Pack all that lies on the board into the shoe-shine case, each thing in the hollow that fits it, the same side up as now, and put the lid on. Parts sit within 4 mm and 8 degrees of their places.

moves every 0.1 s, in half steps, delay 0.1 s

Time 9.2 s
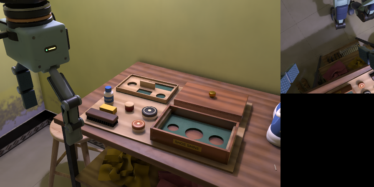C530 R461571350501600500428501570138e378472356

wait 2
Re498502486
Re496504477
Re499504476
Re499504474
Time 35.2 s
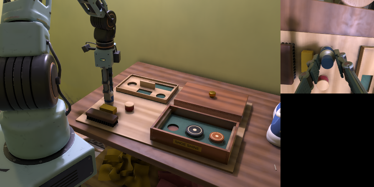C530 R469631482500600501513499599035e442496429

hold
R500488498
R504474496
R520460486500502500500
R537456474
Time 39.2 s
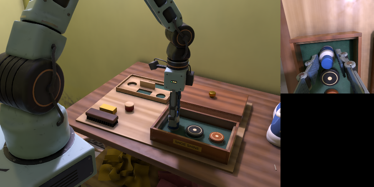C530 R529629438501600501530499595043e475493418

hold
hold
R500488500
R500472500
R500452500
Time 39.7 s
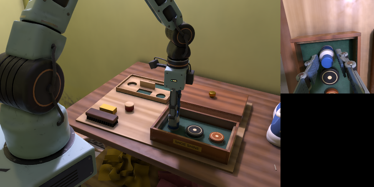C530 R529627438501600501530499596043e475492418

R499440506
R493440529500502502500
R484448555500504502481
R478476576498504500500
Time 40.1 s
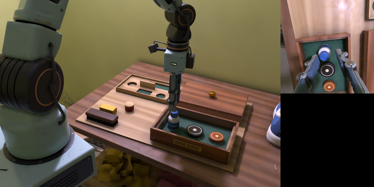C530 R528615443500600501531499595043e469487413

R474502588498506500500
R471518595500506500500
R473522596502506500500
R472522591502506500500
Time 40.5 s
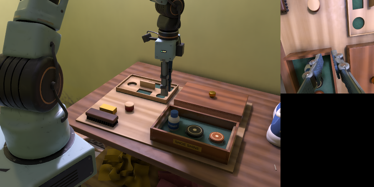C530 R522615462501600500535500594024e464491421

R472524593500506500500
R474524594500506500500
R473522596502508500500
R472520591502508500500
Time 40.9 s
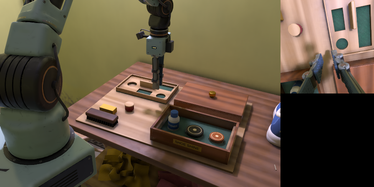C530 R516620483500600499539501592024e462501432

R472518589502506498500
R475514584502504498500e486550539
R480508574502504500500
R484504557502504500500
